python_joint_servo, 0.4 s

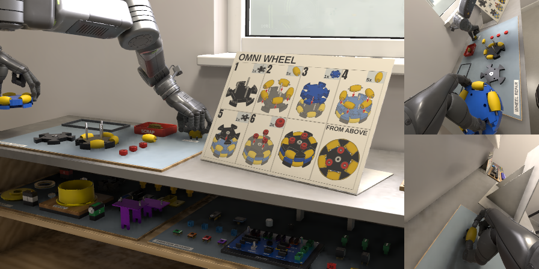R joints 88 16 -120 48 -112 78 -45, 645 -289 18, 17 -3 -98, 2 -100 3, 18, tips 17 23 107, 18 70 107, 6 44 65, -10 41 58, -21 40 53. L joints 50 61 -49 119 72 -63 0, 433 199 125, 0 0 -100, -65 76 0, 87, tips 16 4 124, 23 -97 125, 7 -97 125, -10 -43 56, -22 -42 51. Torso joints 251. Base. Camera -662 -1024 361, 86 47 -22, 48 -88 -1
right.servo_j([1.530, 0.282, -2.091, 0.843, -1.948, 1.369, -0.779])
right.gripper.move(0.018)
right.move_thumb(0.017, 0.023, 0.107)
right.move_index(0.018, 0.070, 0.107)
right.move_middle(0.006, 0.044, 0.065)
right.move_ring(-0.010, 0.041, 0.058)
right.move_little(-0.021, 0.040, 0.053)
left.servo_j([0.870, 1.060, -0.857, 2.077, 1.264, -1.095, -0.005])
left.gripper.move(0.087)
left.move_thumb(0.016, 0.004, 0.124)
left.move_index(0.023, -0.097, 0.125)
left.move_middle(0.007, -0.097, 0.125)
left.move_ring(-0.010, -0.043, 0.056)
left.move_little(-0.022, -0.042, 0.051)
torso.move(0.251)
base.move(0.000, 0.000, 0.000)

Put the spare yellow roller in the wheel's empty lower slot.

right.servo_j([1.579, 0.308, -2.084, 0.902, -1.941, 1.405, -0.777])
right.gripper.move(0.004)
right.move_thumb(0.018, 0.033, 0.103)
right.move_index(0.019, 0.060, 0.104)
right.move_middle(0.006, 0.045, 0.063)
right.move_ring(-0.010, 0.042, 0.056)
right.move_little(-0.021, 0.041, 0.052)
left.servo_j([0.870, 1.061, -0.856, 2.079, 1.265, -1.096, -0.003])
left.gripper.move(0.072)
left.move_thumb(0.017, -0.020, 0.125)
left.move_index(0.022, -0.084, 0.126)
left.move_middle(0.007, -0.085, 0.125)
left.move_ring(-0.010, -0.043, 0.055)
left.move_little(-0.021, -0.041, 0.052)
